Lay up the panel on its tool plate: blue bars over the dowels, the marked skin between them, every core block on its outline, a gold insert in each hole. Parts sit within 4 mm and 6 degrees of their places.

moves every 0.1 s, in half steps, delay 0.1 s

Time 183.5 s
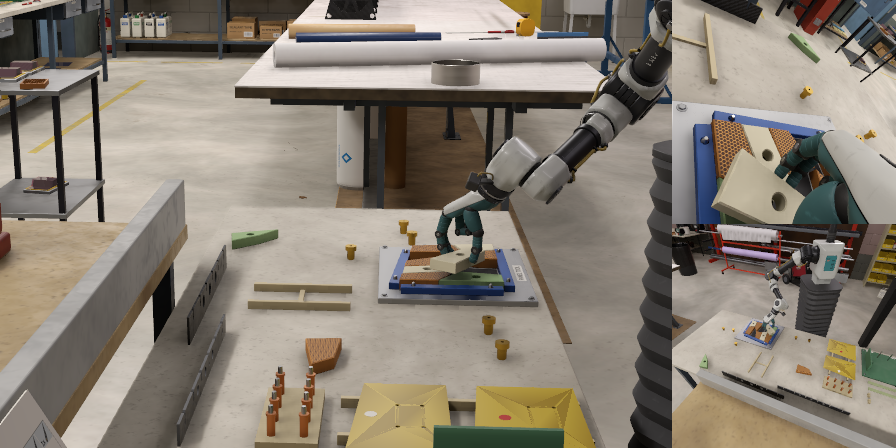C516 R561658757500600499435500576045t515516625i524576625m506575625r490540564l478539558e643583778

R517496549502564499500
R516496547502562499500
R516496550500562500500
R515498546500558500500
R513496540502552499500
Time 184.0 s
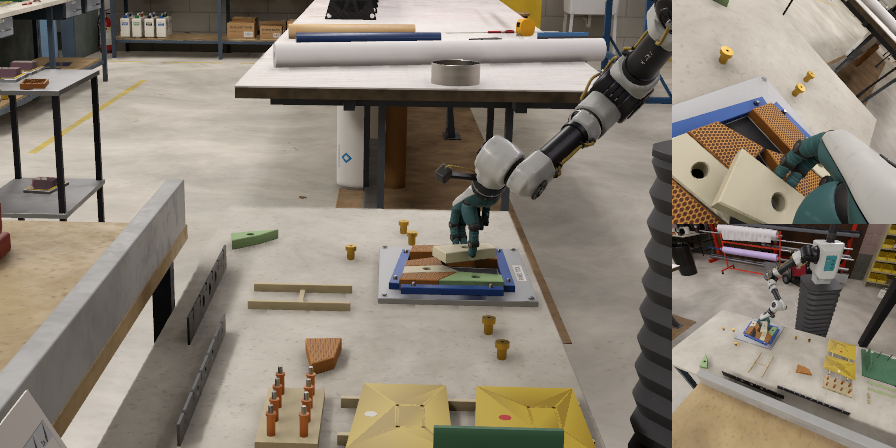C516 R565658770500600499483501599045t515516625i524576625m506575625r490540564l478539558e636579780

R508496526502536499500
R502496510500518500500
R501496502
hold
hold
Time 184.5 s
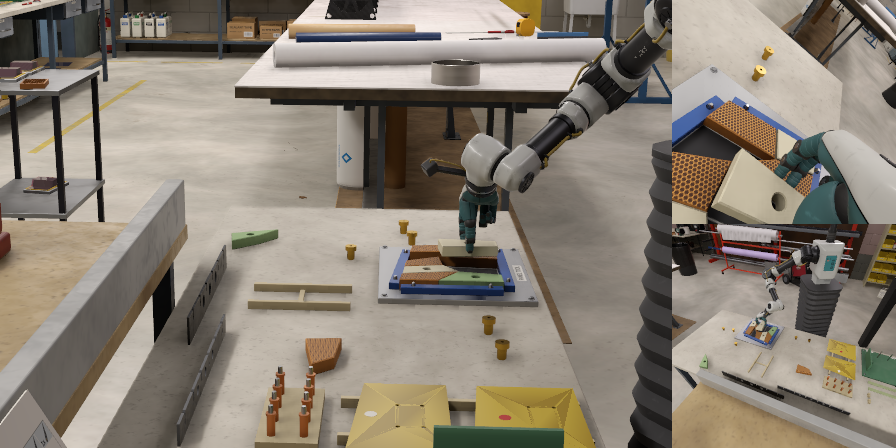C516 R567658774500600499505501600045t515516625i524576625m506575625r490540564l478539558e634578781

hold
hold
R498498497
hold
hold
hold
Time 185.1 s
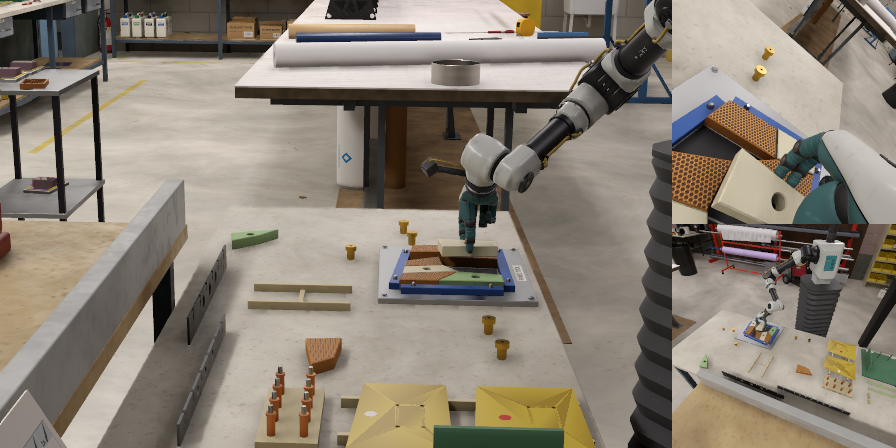C516 R567658774500600499505501600045t515516625i524576625m506575625r490540564l478539558e634578780

R505502497502500506500
R510508498504502512500
R510514498504502512500
R508518497501502509500
R502520496
R500520497
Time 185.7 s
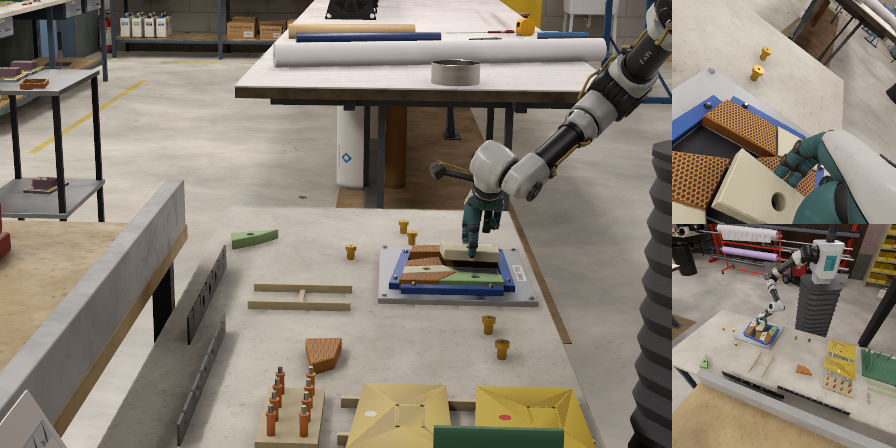C516 R568661774492600501506499600045t515516625i524576625m506575625r490540564l478539558e639583778

R498512497t500501500
Rt500499500i500501500m500501500
Rt500496500i500504500m500504500
Rt500495500i500505500m500505500
Rt500497500m500506500
